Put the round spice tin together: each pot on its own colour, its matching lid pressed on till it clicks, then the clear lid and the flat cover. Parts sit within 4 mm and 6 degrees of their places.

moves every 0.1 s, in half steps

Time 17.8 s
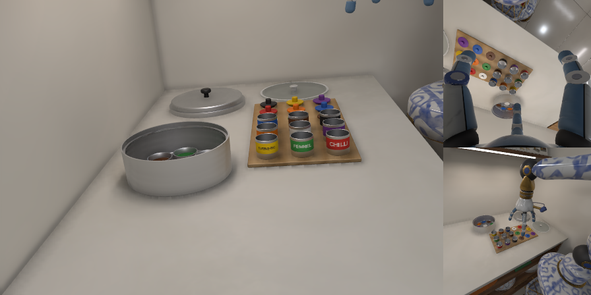C521 R577526495500600500490500401142t500418647i571541647m429541647e646463537

hold
R490504499500504500500t500506500i495497500m505497500
R476510499500510502500t500512500i490494500m510494500
R458518497498518504500t500511500i490494500m510494500
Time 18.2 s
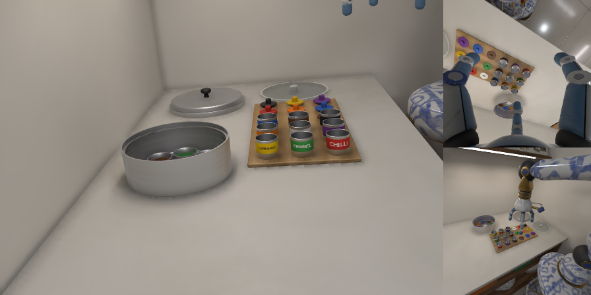C521 R573528495499600500485500401130t500427647i563536647m437536647e645463536

R442526496498524506500t500509499i491495499m509495499
R428532496498532506500t500506500i491495500m509495500
R420534493496538506500t500505500i490495500m510495500
R416536493496540508500t500506500i490494500m510494500
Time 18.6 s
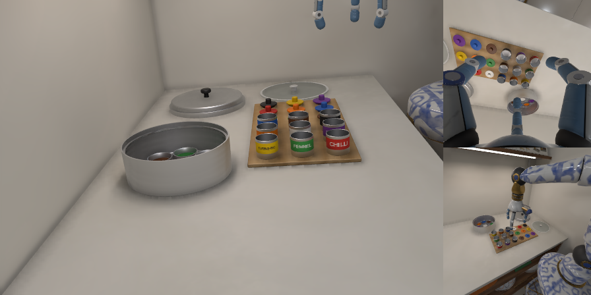C521 R560534494496600499465497406110t500435647i553531647m447531647e635464532

R414538495495542510500t500507500i490494500m510494500
R414538495493542510500t500508500i490494500m510494500
R416536495493544510500t500508500i490494500m510494500
R416536495493546510500t500508500i490494500m510494500
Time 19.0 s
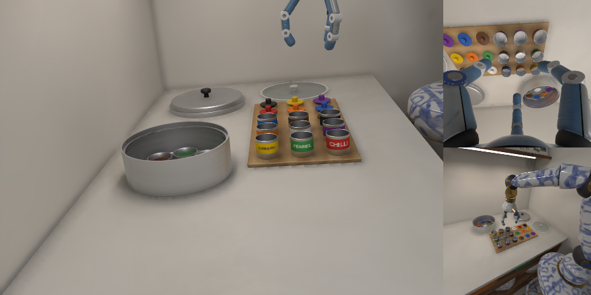C521 R540543493489599498435491424082t500445647i540523647m460523647e622469527

R414536495491546509500t500508500i490494500m510494500
R414538495489544509500t500508500i489494500m511494500
R414538495489544509500t500511500i490495500m510495500
R416536493489546509500t500512500i495497500m505497500
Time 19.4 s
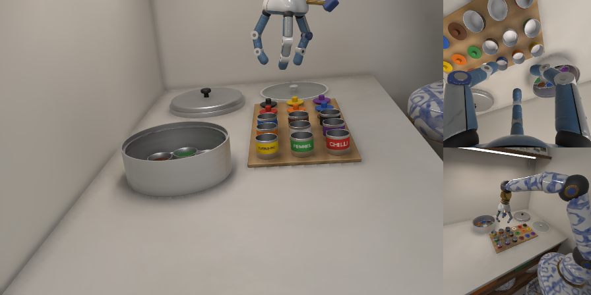C521 R521551492483598496415483450056t500457647i528516647m472516647e609475523

R416536493489546509500t500512500i497498500m503498500
R416536493488544507500t500505500
R414536495488542507500t500507498i488493496m512493496
R414538495488540507500t500503500i499500500m501500500
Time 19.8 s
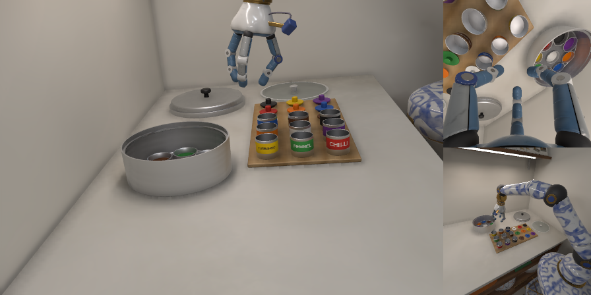C521 R506557491478597494405477477044t500466646i524514646m476514646e597486518

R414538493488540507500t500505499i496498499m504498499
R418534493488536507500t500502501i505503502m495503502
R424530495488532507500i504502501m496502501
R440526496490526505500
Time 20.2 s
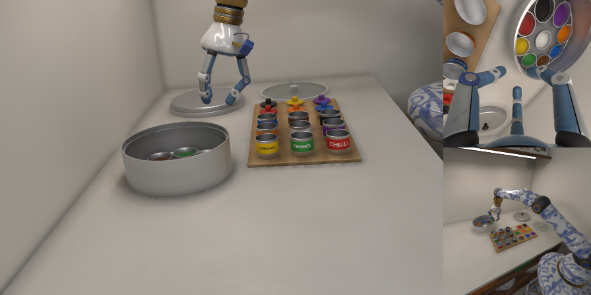C521 R487565490472596493404473507043t500470647i525515647m475515647e584501516

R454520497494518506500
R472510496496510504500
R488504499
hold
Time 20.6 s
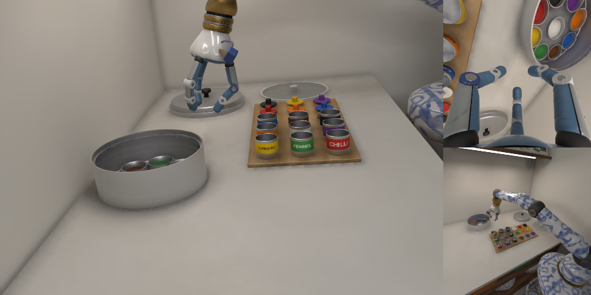C521 R482568490471595492405472514044t500470647i526515647m474515647e580509515

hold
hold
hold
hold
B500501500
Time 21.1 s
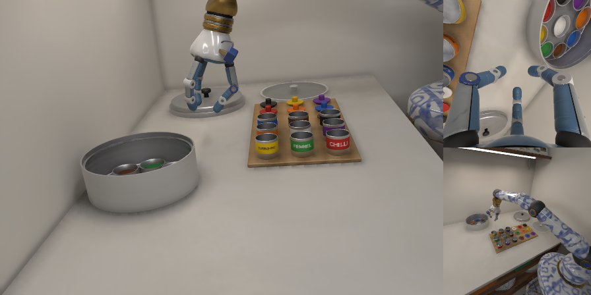C521 R482568490470595492405471514044t500470647i526515647m474515647e580508515

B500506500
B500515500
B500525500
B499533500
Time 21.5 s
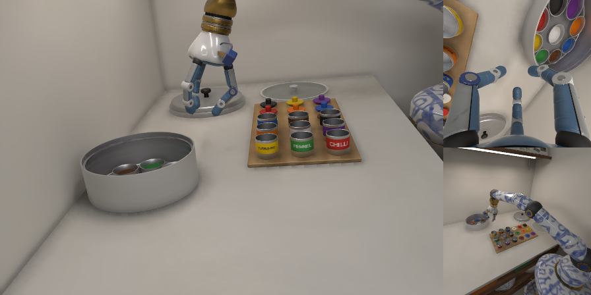C521 R482568482470595492405472514044t500470647i526515647m474515647e579508509

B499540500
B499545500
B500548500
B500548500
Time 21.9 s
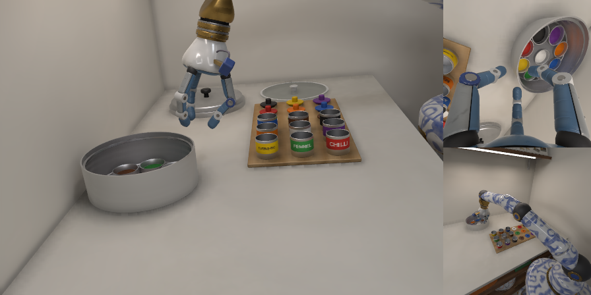C521 R480568463470595492405471514044t500470647i526515647m474515647e578508491

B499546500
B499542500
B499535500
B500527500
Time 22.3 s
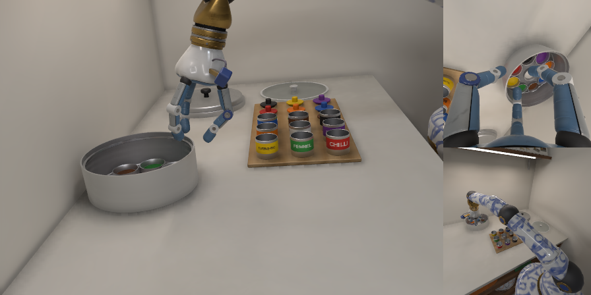C521 R479568446470595492405472514044t500470647i526515647m474515647e576508474

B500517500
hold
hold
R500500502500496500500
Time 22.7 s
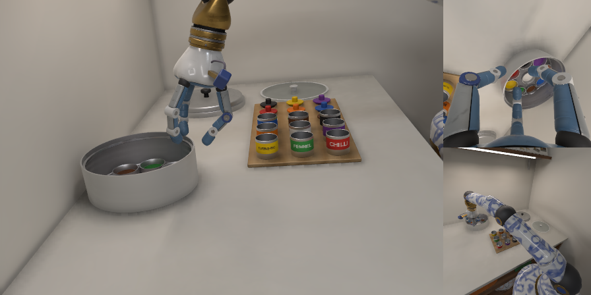C521 R478568444470595492405471514044t500470647i526515647m474515647e576509469

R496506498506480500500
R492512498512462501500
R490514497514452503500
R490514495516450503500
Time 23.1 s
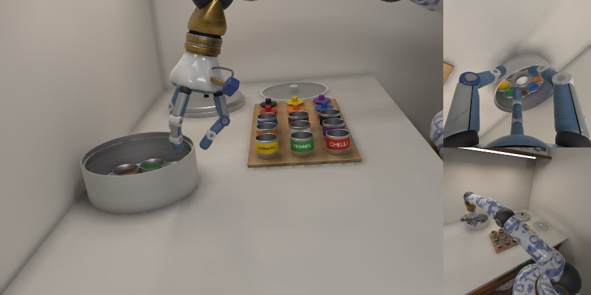C521 R477570443472596492406471485044t500470647i526515647m474515647e574513470

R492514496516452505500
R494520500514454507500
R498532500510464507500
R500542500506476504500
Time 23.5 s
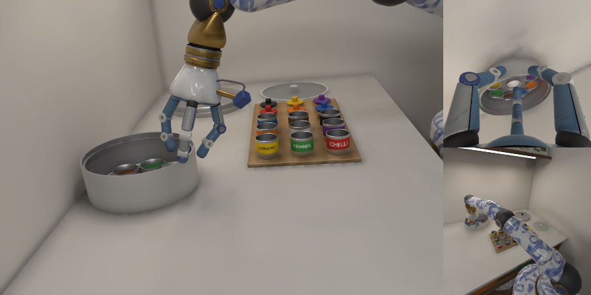C521 R476576443470595492416470455044t500470647i526515647m474515647e573515470

R500546500502488502500
R500540500
R508524494500500500500
R519508489
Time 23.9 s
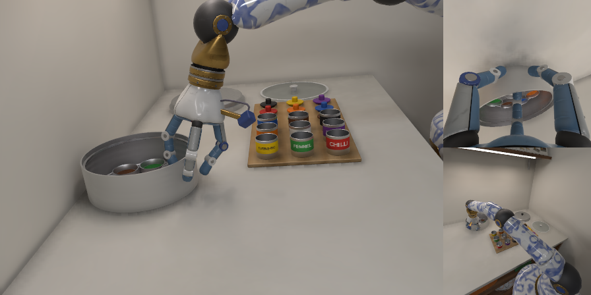C521 R477583442470595492417470452044t500470647i526515647m474515647e573514470

R529498486
R537498482502498498500
R548498475502496496500
R558496469502494494500m504498499
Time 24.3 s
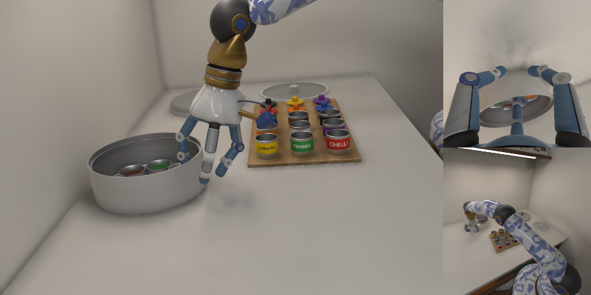C521 R485583438471596492418472450047t500470647i526515647m470517648e578506468

R562496468502492494500m505497499
R564498468504492492500m506497498
R564496468504492492500m506497498
R564496470504492492500m507496498
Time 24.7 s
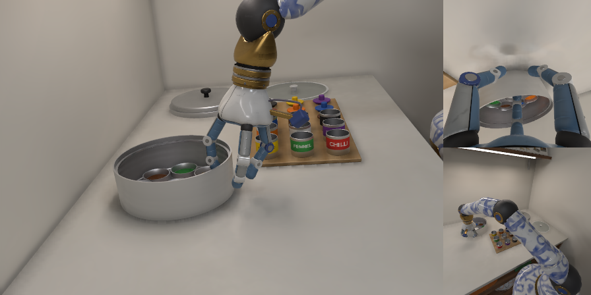C521 R498583431476597493420477445046t500470647i526515647m472516647e584498465

R566496472502492492500m506497498
R568496474503492490500m506497498
R568496476503490490500
R567496478504490492500
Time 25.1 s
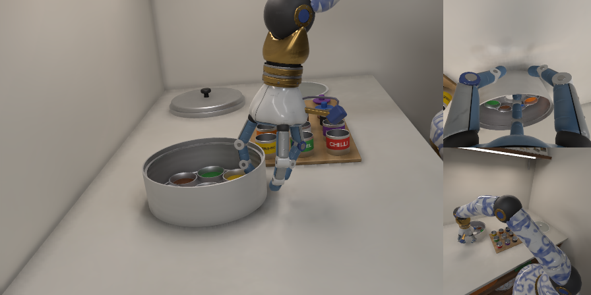C521 R512582425482598494423482439044t500470647i526515647m474515647e591492464

R569496482504490492500
R571496484502492492500
R571496488502492492500
R571496490503492490500
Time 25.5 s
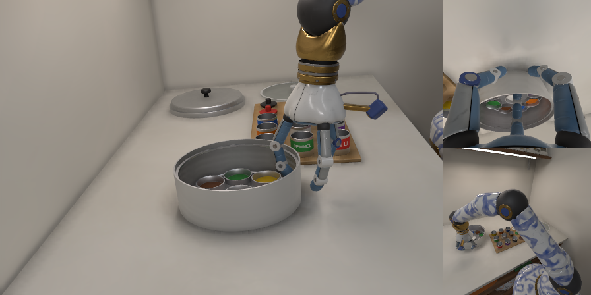C521 R527582422488599495426487434044t500470647i526515647m475515646e597486463

R569496492503490490500
R570496494502490492500
R570496496502492492500
R566496496502494494500
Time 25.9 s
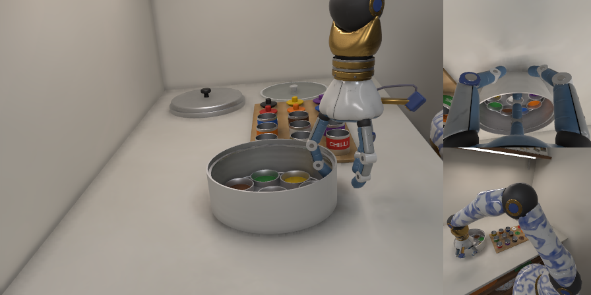C521 R542582421494600495429492430044t500470647i526515647m475515646e604481465

R560496496502494494500m503499499
R554496497502496494500
R542498499
R530498498
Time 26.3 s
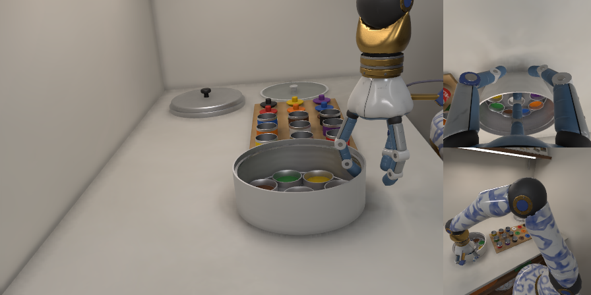C521 R551581420496600496431495428044t500470647i526515647m475515647e609477466

R518498499
hold
hold
hold
R490494503t500506500i495497500m500499500
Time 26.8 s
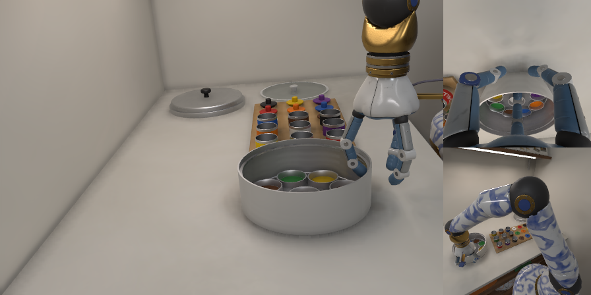C521 R554581420497600496431495428044t500470647i526515647m475516647e610477466

R482486505
R486472503t500506500i495497500m499500500
R492460504500498500500t500505500i495497500
R489460517t500504499i495497498m505497499
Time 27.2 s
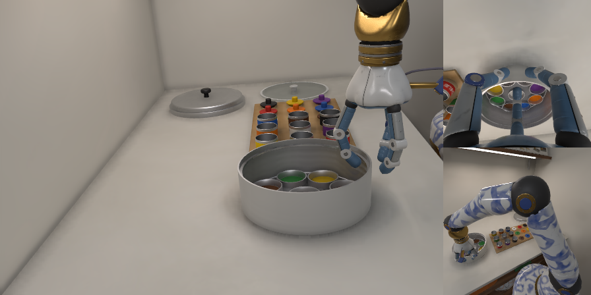C521 R551576420497600496431495428035t500477647i520512647m474515646e610476467

R480470537502496500500t500513495i484491492m518489493
R466484560504492498500t500501500i499499500m503498500
R455492579506488496500m501499502
R448498591506488494500m497502504
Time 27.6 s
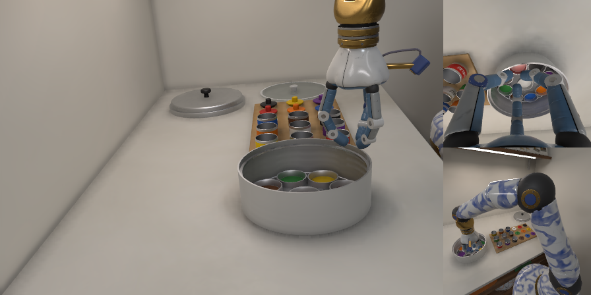C521 R545572432498600498435497424021t500482646i515508645m482510645e609475472

R448500595508486494500
R448500595508486494500e475510517
R448500593508486494500
R451502589506488496500m501500499
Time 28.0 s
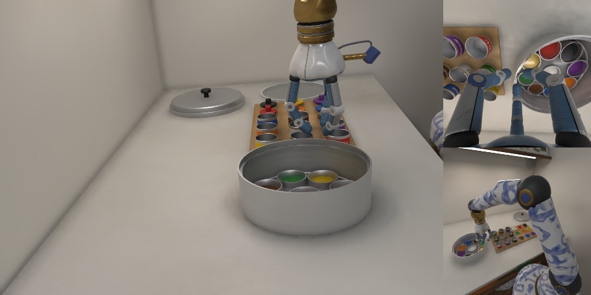C521 R534571452502600504443504418025t500480647i517510646m482511647e603477477

R457506584506488496500
R466512564504492498500
R475516543504494498500
R489510523
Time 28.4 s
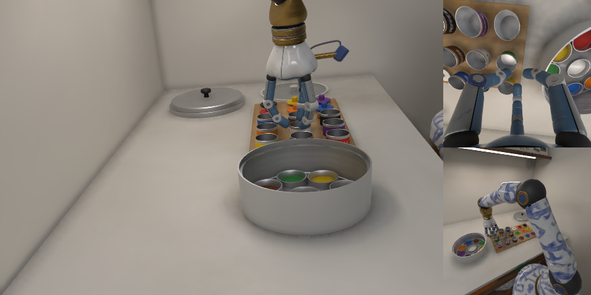C521 R527574467504600507449508414024t500480647i517510646m483510646e597480480

hold
hold
R500500498
hold
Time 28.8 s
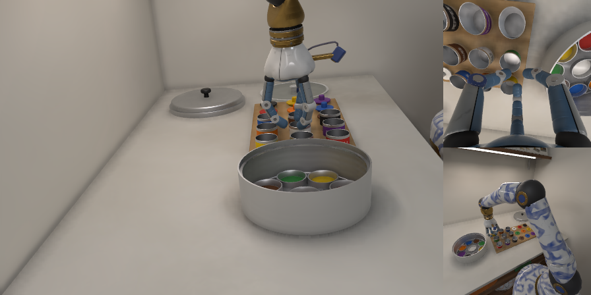C521 R526574468504600508449509414024t500480647i517510646m483510646e597480480

hold
hold
R500498498
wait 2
R500500500
hold
R502506500t500505500i496498500m503498500
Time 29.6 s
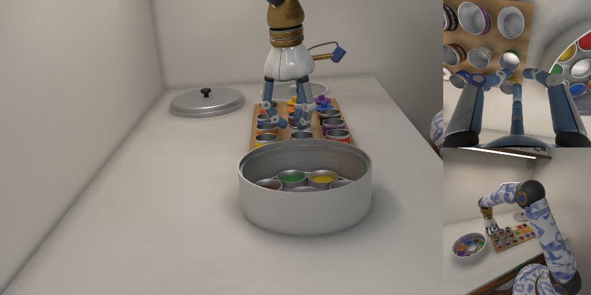C521 R526574467504600508449509414024t500480647i517510646m483510646e597480480

R504518500
R506530500t500505500i496498500m503498500
R506534500t500505500i496498500m504498500
R504534500t500505500i496498500m504498500
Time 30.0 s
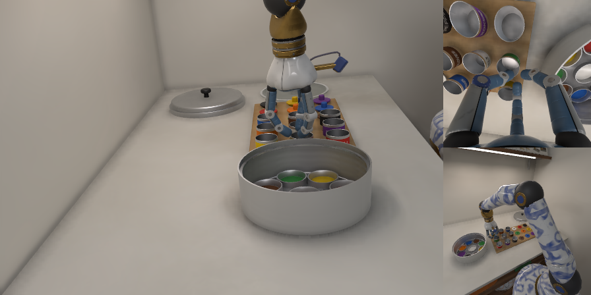C521 R527580467504600508449509414015t500486647i513508647m486508646e596481480

R502534500t500505500i496498500m504498500
R500528500t500505500i496497500m504497500
R500514500t500505500i496497500m504497500
Rt500501500i499500500m504497500
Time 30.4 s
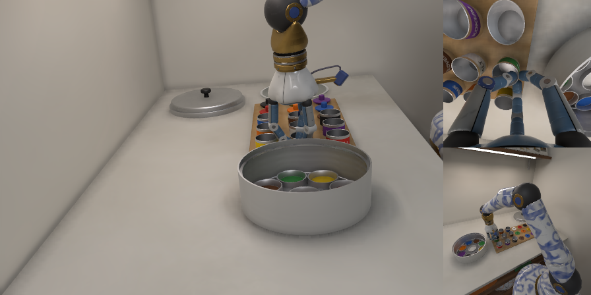C521 R527585467504600508449509414005t500491647i509505647m490506647e594483479

Rt500504498i496497498m503498498
Rt500510494i489493492m510494493
Rt500516491i482489487m516490488
R500492502t500517490i482488487m517489488
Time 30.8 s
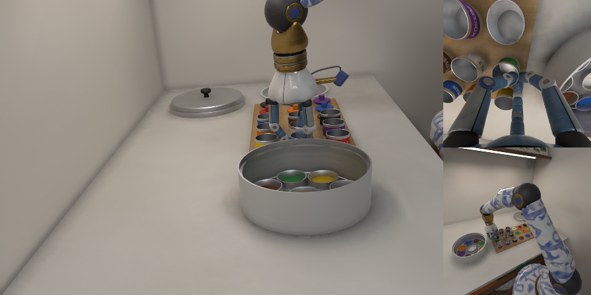C521 R527585467504600508449509414000t500492646i506505645m493505645e594483479

R500478502i484488488m515489489
R500460500i488487490m513489490
R500442498t500517490m512489490
R495434486500502500500m512488490
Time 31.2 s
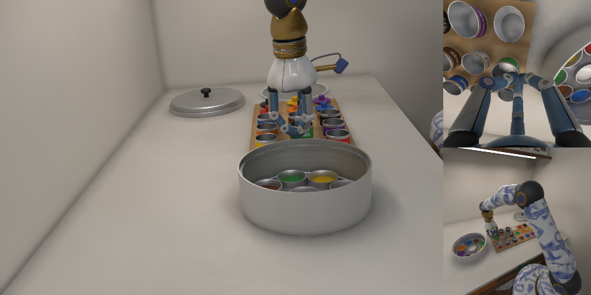C521 R527578467504600507449508414000t500492646i504505644m495505644e597480480

R488432465500506500500
R480450441500508498500
R473474422500508498500i489486490
R469492414500506500500
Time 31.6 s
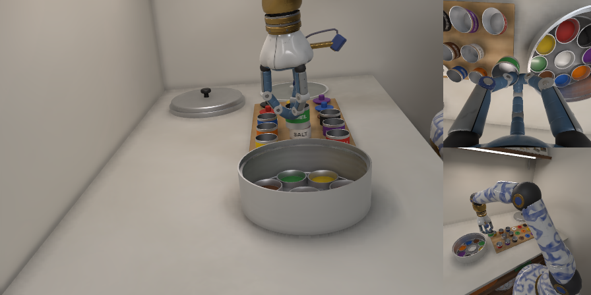C521 R523567456505600507445509417000t500492646i504505644m495505644e595483476

R473498418500506500500
R478500431i490485491m511487491
R481500447498504502500
R488500467
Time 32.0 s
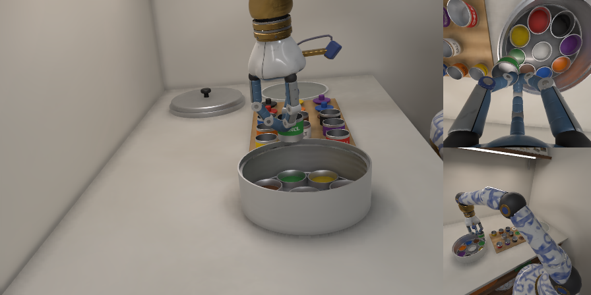C521 R518567441505600507442509419000t500492647i504505645m495504645e589491469

R497500488
R500500498500500500500
Rt500518489i491485490m510487491
hold
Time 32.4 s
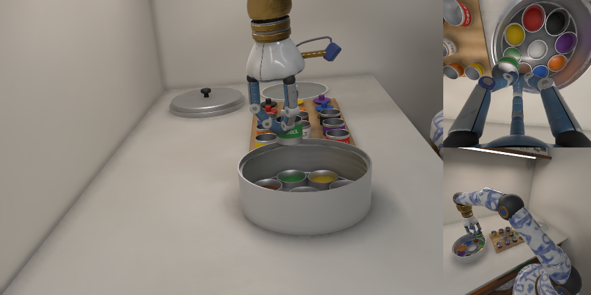C521 R518567440505600507442508419000t500492647i504504645m495504645e588492468

R500510502
R498532502i492484491m509488491
R498554502
R500568502
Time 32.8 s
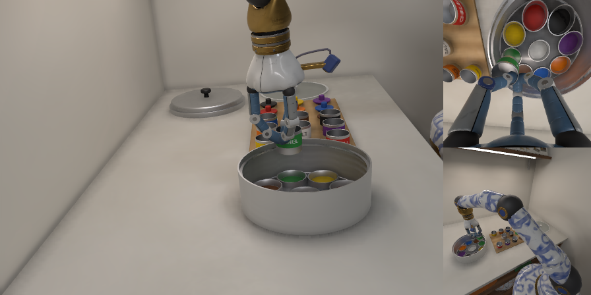C521 R517573440505600507442509419000t500491647i504504645m495504644e587494467

R502566502
R500554500i493484491m508488492
R500538500
R500526500
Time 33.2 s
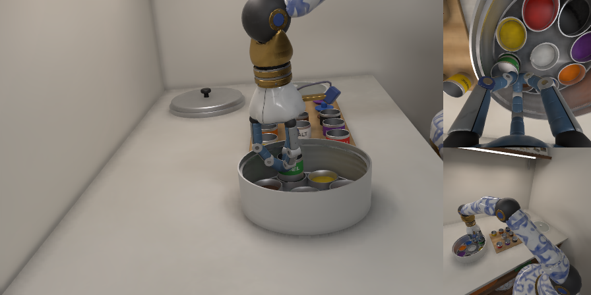C521 R517585440505600507442509419000t500491647i504504645m495504644e585497467

R500514502
R500506500t500519488i494484492m507488493
hold
hold
Rt500515492i493492495m505491495
